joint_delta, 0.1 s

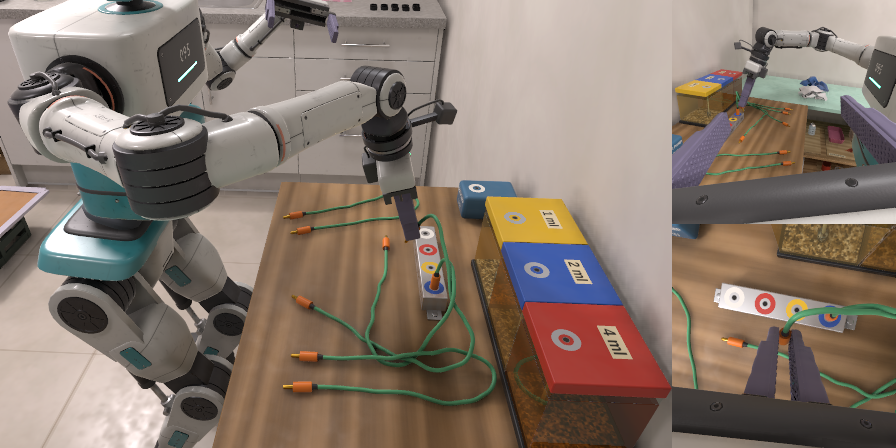R joints 101 43 -98 97 -89 72 -130, 548 -166 112, 27 17 -95, 10 -98 -15, 12. L joints -8 51 46 115 -37 89 -34, 312 279 306, 19 -98 -7, -95 -20 24, 128. Torso joints 312. Base. Camera 482 -857 603, -7 81 -58, 100 9 1

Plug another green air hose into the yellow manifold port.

R510535457598339409573488 L501502501500501499502500 T498 B500500500
